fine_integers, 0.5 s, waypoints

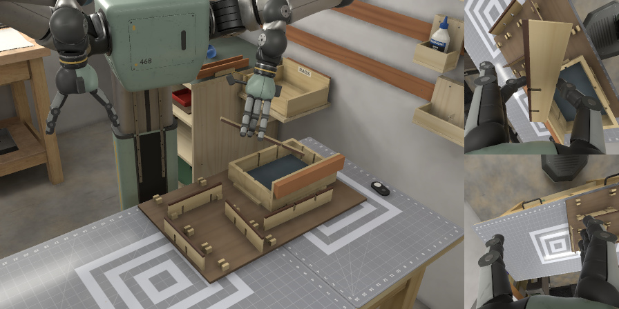R 386 -293 301, 0 0 -100, 0 100 0, 126, tips 0 -75 145, 23 74 147, 0 74 147, -23 74 147. L 446 129 221, 23 -34 -91, -85 39 -36, 45, tips 0 32 145, 23 -83 143, 0 -30 146, -23 -78 145. Base. Camera 1470 -451 890, -75 39 -54, 44 90 4
38594,-29264,30075,-19,-31397,-7,12610,0,-7534,14508,2303,7366,14673,0,7366,14673,-2303,7365,14673,44568,12870,22147,-15972,26082,-6570,4480,0,3240,14479,2303,-8335,14348,0,-3010,14648,-2303,-7834,14475,0,0,0

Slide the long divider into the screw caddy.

38620,-29223,30077,-18,-31390,-8,12610,0,-7528,14510,2303,7360,14675,0,7360,14675,-2303,7360,14675,48393,6046,25997,-8609,26118,-12201,3082,0,2423,14323,2303,-8779,14074,0,-1642,14348,-2303,-7799,14490,2,-1,-1
